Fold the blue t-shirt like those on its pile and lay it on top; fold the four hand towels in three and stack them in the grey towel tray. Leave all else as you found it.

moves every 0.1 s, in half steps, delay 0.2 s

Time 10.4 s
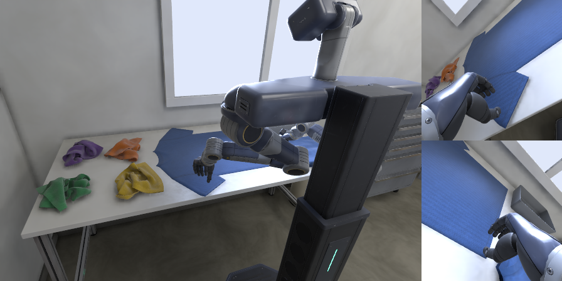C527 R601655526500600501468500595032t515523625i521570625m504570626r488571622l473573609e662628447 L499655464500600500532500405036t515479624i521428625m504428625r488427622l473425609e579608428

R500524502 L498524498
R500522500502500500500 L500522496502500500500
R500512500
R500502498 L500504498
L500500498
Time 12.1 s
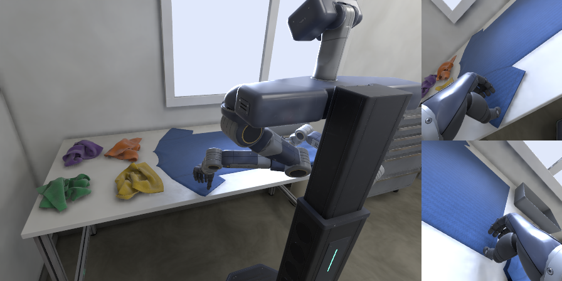C527 R601664527499600503468497595032t515523625i521570625m504570626r488571622l473573609e661629443 L499663463500600502532502405036t515479624i521428625m504428625r488427622l473425609e579609427

L500502498
L500504498
R500500498 L500506498
R500502498 L498506498
L498504498
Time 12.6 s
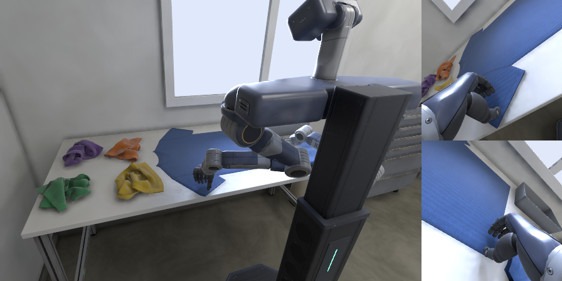C527 R601665527499600503468497595032t515523625i521570625m504570626r488571622l473573609e661629443 L499664464500600502532502405036t515479624i521428625m504428625r488427622l473425609e579609427

R498502498 L498504498
hold
hold
L500500498
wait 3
R500500498
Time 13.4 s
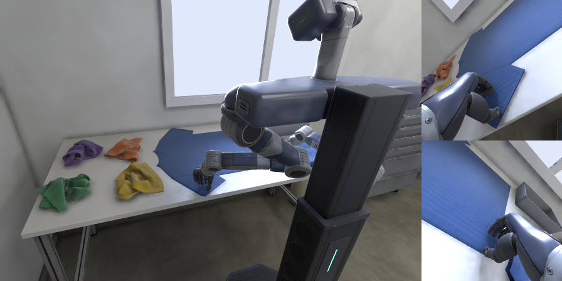C527 R601665527499600503468497595032t515523625i521570625m504570626r488571622l473573609e661629443 L499665464500600502532502405036t515479624i521428625m504428625r488427622l473425609e579609427

R500502498 L500504498
R500502498 L500506498
R498502498 L498506498
R498504498 L498506498
R498504498
R500504498
R500504498
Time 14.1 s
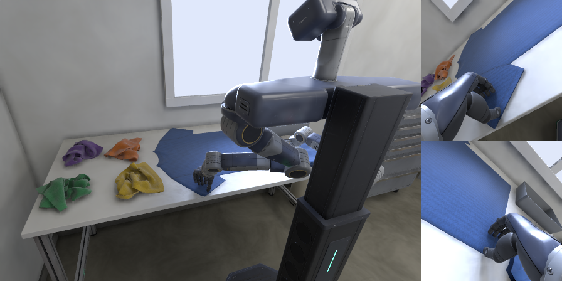C527 R601666527499600502468497595032t515523625i521570625m504570626r488571622l473573609e661629443 L499667464500600502532502405036t515479624i521428625m504428625r488427622l473425609e579609427

R500506498 L498502498
L498504498
Rt501500500
L500504498
Lt499501500
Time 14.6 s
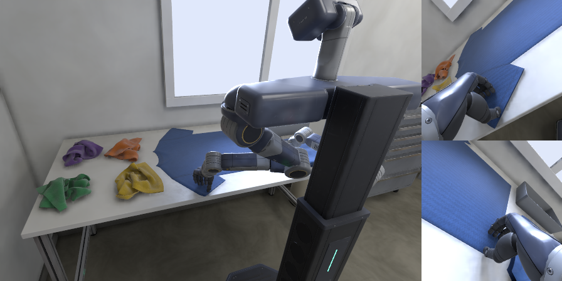C527 R601667527499600503468497595032t515524625i521570625m504571626r488571622l473573609e661629443 L498667464500600502532502405036t515478624i521428625m504428625r488427622l473425609e579610427

hold
Rt501499500
R500504498
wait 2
R498504498t500504500i500495500m500495500r500495500l500495500 L498502500t500496500i500505500m500505500r500505500l500504500
R498504500 L498502502
R498504504t500505500i500494500m500495500r500495500l500495500 L498504504t500496500i500505500m500505500r500505500l500504500
R498504504t500504500i500494500m500494500r500494500l500495500 L496504504t500496500i500506500m500505500r500505500l500505500
R498506504t500504500i500494500m500495500l500495500 L496504504m500505500r500505500l500505500
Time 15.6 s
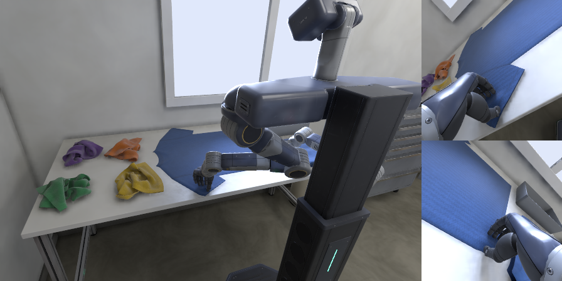C527 R601667528499600503468497595024t515527624i521565626m504566625r488566622l473568609e661629443 L498667464500600502532502405028t515476624i521432626m504432625r488432622l473429609e578610427

R498506504t500504500i500494500m500494500r500494500l500495500 L498504504t500496500i500506500m500505500r500505500l500505500
R498504502t500504500i500494500m500494500r500494500l500495500 L498502504t500496500i500506500m500505500r500505500l500505500
R498506502t500504500i500494500m500494500r500494500l500495500 L498504504t500496500i500506500m500505500r500505500l500505500
R498506504t500505500i500493500m500494500r500494500l500495500 L498504504t500496500i500507500m500505500r500505500l500506500
R498506502t500505500i500493499m500494500r500494500l500495500 L498504504t500495500i500507499m500505500r500505500l500506500
